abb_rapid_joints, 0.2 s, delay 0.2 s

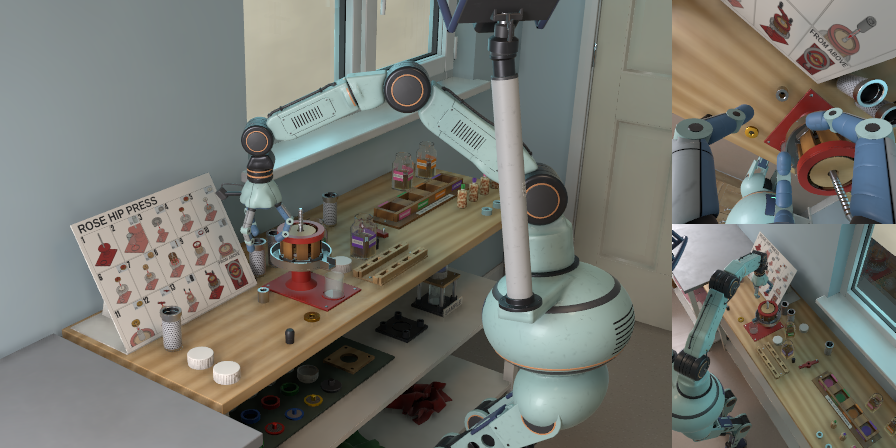R joints -33 38 70 -6 64 118, 498 323 162, 0 -1 -100, 13 -99 1, 63, tips 0 -47 146, 30 18 137, -32 18 139. Torso joints 240. Base. Camera -819 1816 1041, 55 -74 -39, -80 -60 1
MoveAbsJ [-32.8,38.5,70.0,-6.2,64.2,117.7], vmax, fine, tool0;
g_MoveTo 62.9;
Set_thumb [0.0,-46.6,146.5];
Set_index [30.4,17.5,137.5];
Set_middle [-31.8,18.3,139.1];
Set_torso [240.0];
Set_base [0.0,0.0,0.0];

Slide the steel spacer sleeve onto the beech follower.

MoveAbsJ [-32.3,43.3,73.0,-6.6,55.9,122.9], vmax, fine, tool0;
g_MoveTo 42.8;
Set_thumb [0.0,-29.8,136.0];
Set_index [23.3,13.2,132.0];
Set_middle [-26.0,15.5,133.5];
